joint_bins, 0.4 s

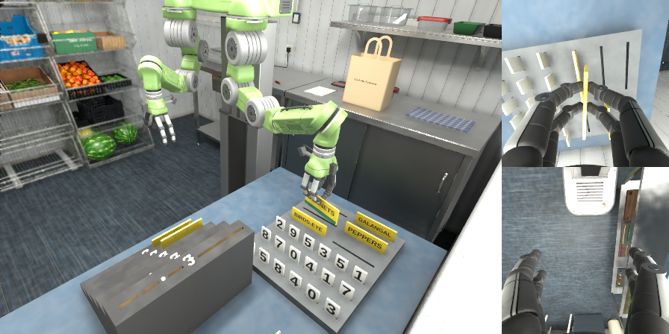R joints -32 -57 95 81 106 164 48, 314 -48 163, 0 0 -100, 0 100 0, 126, tips 18 -74 147, 18 74 147, -18 74 147, -18 -74 147. L joints 78 -18 87 43 56 -146 -29, 156 605 142, -4 0 -100, -99 15 4, 0, tips 18 8 146, 18 -8 146, -18 -8 146, -18 8 146. Torso joints 766. Base. Camera 819 969 678, -61 -60 -52, -72 70 4

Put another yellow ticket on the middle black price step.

128 128 128 128 128 128 128 255 128 128 128 128 128 128 128 128 128 128 128 128 89 172 129 94 133 107 125 0 128 128 128 128 128 128 128 128 128 128 128 128 128 128 128 128
